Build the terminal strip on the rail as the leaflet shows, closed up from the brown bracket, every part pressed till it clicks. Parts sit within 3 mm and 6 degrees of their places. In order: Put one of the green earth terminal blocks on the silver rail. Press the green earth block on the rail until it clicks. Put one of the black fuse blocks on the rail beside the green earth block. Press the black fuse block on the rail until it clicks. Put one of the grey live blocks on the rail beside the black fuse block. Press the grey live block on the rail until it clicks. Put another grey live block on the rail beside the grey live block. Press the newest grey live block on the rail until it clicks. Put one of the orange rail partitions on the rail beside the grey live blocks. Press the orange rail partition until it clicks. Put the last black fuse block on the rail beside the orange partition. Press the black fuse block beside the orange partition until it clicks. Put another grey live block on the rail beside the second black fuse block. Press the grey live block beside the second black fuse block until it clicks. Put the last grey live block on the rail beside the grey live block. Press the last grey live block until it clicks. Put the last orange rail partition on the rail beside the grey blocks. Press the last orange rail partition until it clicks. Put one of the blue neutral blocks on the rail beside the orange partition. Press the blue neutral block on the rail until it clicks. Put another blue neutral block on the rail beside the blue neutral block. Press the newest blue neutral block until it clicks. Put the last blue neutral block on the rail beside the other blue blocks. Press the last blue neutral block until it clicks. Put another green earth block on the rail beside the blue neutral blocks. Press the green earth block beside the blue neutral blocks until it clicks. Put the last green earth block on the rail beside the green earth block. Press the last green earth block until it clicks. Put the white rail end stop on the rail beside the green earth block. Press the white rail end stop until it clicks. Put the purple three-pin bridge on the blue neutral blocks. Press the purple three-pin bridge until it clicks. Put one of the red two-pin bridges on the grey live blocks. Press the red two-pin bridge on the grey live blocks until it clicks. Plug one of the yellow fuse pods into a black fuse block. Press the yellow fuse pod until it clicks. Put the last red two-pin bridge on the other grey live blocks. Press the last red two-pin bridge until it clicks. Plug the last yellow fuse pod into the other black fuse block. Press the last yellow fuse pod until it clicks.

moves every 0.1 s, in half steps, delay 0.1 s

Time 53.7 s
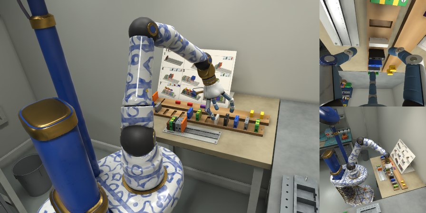C531 R561642474532594487576482562083t500450646i543525647m457525647e485539440

R548504494496510487500
R524502495498506492500
hold
hold
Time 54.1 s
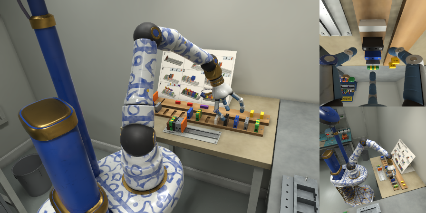C531 R571642473538591482579478557083t500450646i543525647m457525647e487545447

hold
R500514500t500506500i495497500m505497500
R501528502499498498500t500511500i490494500m510494500
R501526502t500512500i490494500m510494500
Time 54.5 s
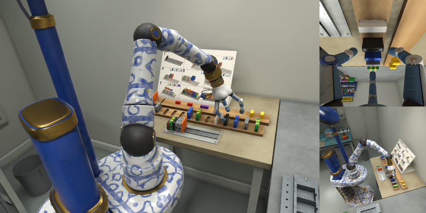C531 R571645473539590482579477557074t500455647i539523647m461522647e488546448

R500514500t500512500i489494500m511494500
R499506498t500512500i489494500m511494500
Rt500502500i499499500m511494500
R500502500t500501500i498497499m505497500
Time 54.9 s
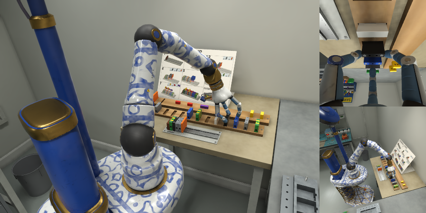C531 R570647473540590482578477558053t500465647i531520648m472516647e488547449

R502500499t500505498i493493497m503498498
R500482500t500511497i487490495m506496496
R498462499t500513496i484489494m509495495
R483438499i485488495
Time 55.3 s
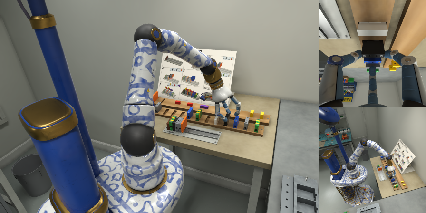C531 R570645473539590482578477558047t500465647i530520647m479512644e487546448

R465430495i488487495
R437448491i491485496m501499500
R415474487i491484496
R402490486
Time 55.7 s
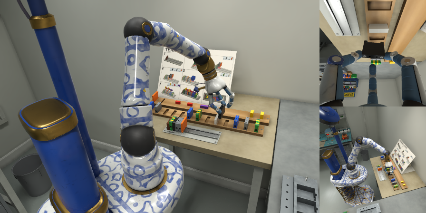C531 R561633472540590483578477558042t500465646i527522646m485509642e481539440

R400498485
R400506485
R402512484i491483496e458484464
R408522485
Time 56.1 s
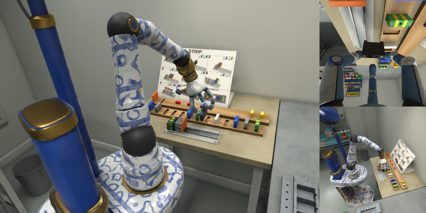C531 R539633469540590483578477558042t500465646i528521646m484509642e471533430

R419532488
R448538492499502502500
R474536497
R491524498
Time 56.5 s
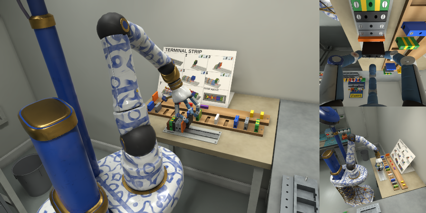C531 R525641467539590482579477557043t500465646i529520647m484509642e464532428

hold
hold
hold
R495506504498498499500
R487512506497496497500
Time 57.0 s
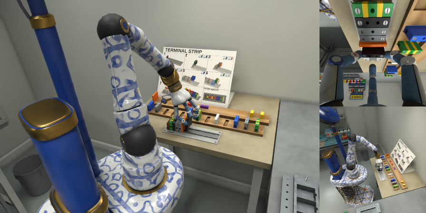C531 R524642467539590482579478557043t500465646i529520647m484509642e464533429

R487514506i490483495
R492512502498498499500
R496512501
R497512503
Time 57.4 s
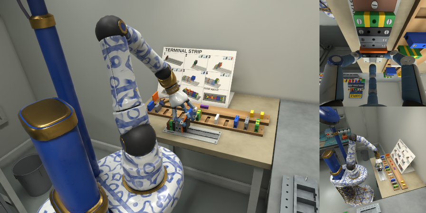C531 R522645468541589481577478559043t500465646i530520647m484509642e461534431

hold
hold
hold
Rt500506499i494493498
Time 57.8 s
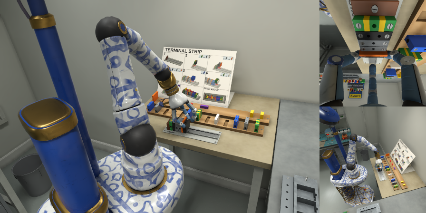C531 R522647468541589481577478559043t500465646i530520647m484509642e461535433

R500498500t500499500i499500500
Ri501500500m499501500
R500498500t500499500i502500500m498501500
Rt500499500i502500500m497502500
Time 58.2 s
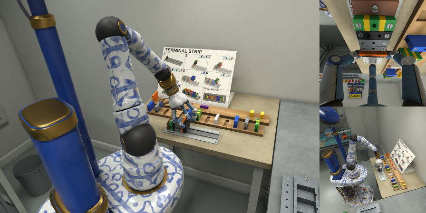C531 R522646468541589481577478559046t500463647i531521647m484509642e461535433

R500498500501500502500t500498500i502501500
R500490500505494509500t500492500i507502500m487508503
R501482504509486516500t500491499m484509503
R505476511510480522500t500495499i504500499m485509503
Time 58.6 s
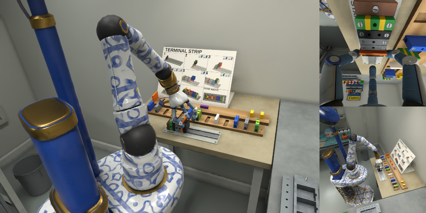C531 R522645468537591484576480562058t500458647i535522647m477513644e463534431

R510476522512476526500t500501500i500499499m491506502
R518484532513476530500m495503501
R521496538515476529500
R517506530515476529500t500501500i500499500
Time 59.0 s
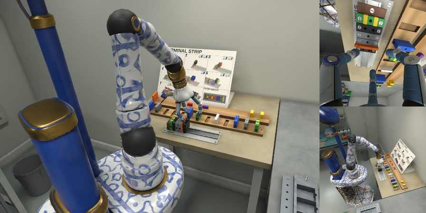C531 R524641474521598497568488572068t500457647i537522646m465521646e473530424

R510512520514476527500
R505520511509484518500
R503530503
R500528500
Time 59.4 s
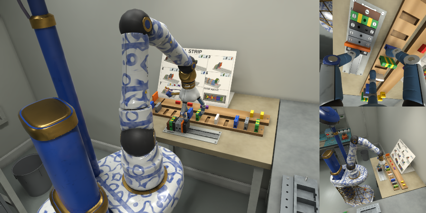C531 R526645478505600506559492580068t500457646i537521646m464521646e481531426

R500528500
R501528502
Rt500498503
Rt500497503
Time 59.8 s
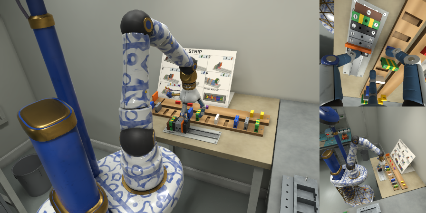C531 R525646477503600504559495581067t500460644i537521646m464521646e482532429

Rt500496504
R501520504t500492504i502502500m496502500
R496494507506502492500t500486504i506504500m493504500
R485470515505504490500t500485503
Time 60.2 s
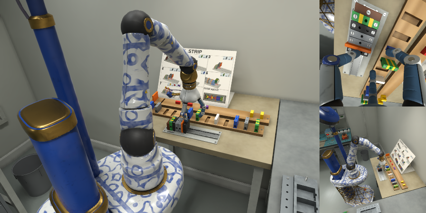C531 R526645478503600503559495581069t500459646i538522646m463522646e482532429

R459468537499512484500t500487501
R428482562494520479500t500489499e436508525
R418498578490522474500t500500499
R422502576490522474500t500505498
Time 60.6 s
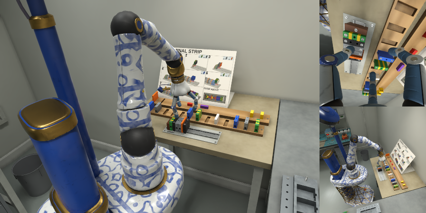C531 R514641489518598499566489574087t500444648i543525646m457525646e470533432

R422502576490522474500t500506499
R421504579491522476500
R424506576491522476500t500502500
R430508568491520477500
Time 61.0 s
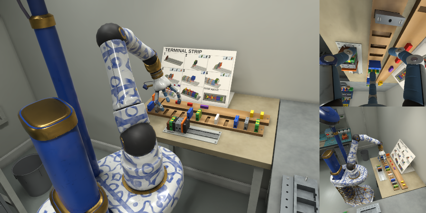C531 R500641504532594489574482565084t500449647i543525646m457525646e458541442

R445510553493516483500
R463512538495510489500
R482508518498504494500
hold
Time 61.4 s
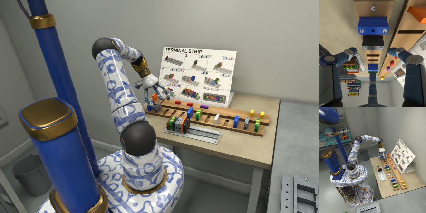C531 R489643514541589480578477558083t500450647i543525646m457525646e448555452

R500498500
hold
R500502500t500503500i498498500m503499500
R502512499t500508500i493496500m507496500
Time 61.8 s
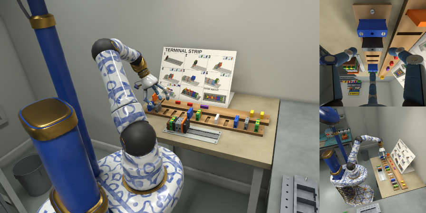C531 R489643514542589481578476558083t500450647i543525646m457525646e448556453

R500524500t500512500i490494500m510494500
R500522500t500512500i490494500m510494500
R499514498t500512500i490494500m510494500
Rt500512500i490494500m510494500
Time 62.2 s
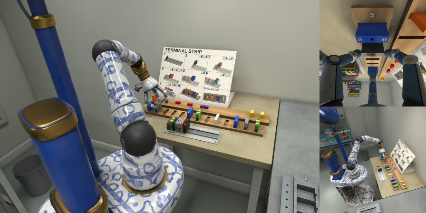C531 R489647514542589481578476558060t500463647i533519646m467519646e447557454

Rt500499500i501500500m510494500
Rt500502499i499497499m501499500
R500500500t500507498i493493498m502499499
R500480500t500512496i487490496m506496496
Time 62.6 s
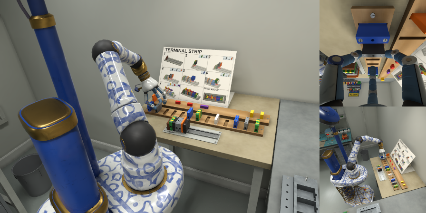C531 R489647514542589481578476558052t500464647i532521647m475514646e447557454

R502456499t500514496i485489495m510494495e496486487
R505426495i486488495e502474477
R507406490i487486495m504498499
R518400474i489485495
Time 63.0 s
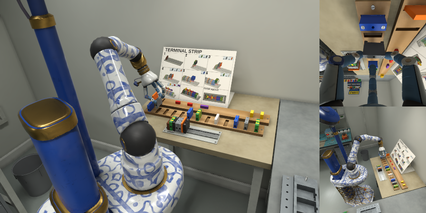C531 R489636513542589481578476558042t500467646i529523646m484509642e447554451

R530406460
R547426441
R558448427
R566472417t500511497i490484496
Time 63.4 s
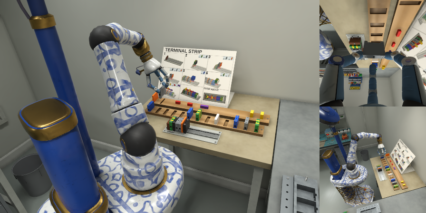C531 R499617501541589481578476558042t500467646i529523646m484509642e454540437

R568490412
R570498411
R571500413
R569502414
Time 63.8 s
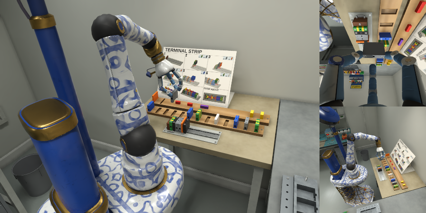C531 R513616482541589481578476558042t500467647i530522646m484509642e462531423

R567510414e536476446
R555540430
R540574451i490483495
R525594472
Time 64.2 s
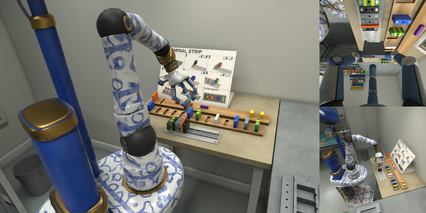C531 R524622468541589481578476558042t500467647i530522646m484509642e467527416

R512596484
R505576495
R501554498
R499528498
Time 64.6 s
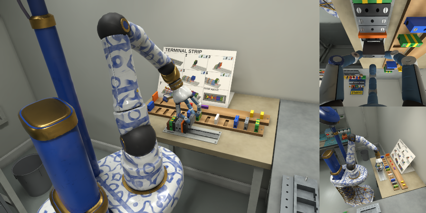C531 R527640466542589480578476558043t500466647i530521646m484509642e464532427

R500508500
hold
hold
R492506502
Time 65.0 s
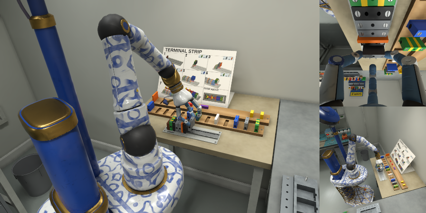C531 R527642465542589480578476558043t500466647i530521646m484509642e464533430

R487512504500496500500
R488512503
R494512502
R498512501
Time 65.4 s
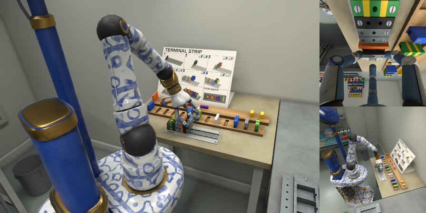C531 R525645466542589481577476559043t500466647i530521646m484509642e463534430

R498512501
hold
R500502500
hold
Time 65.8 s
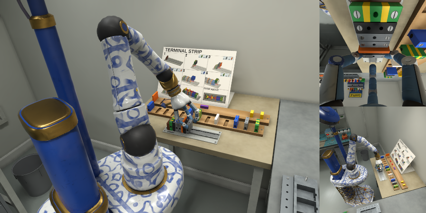C531 R525647466542589481577476559043t500466647i530521646m484509642e462535432

hold
R500498500t500506498i494493498
Rt500499500i499500500
R500498500i501500500m499501500
Rt500499500i502500500m498501500
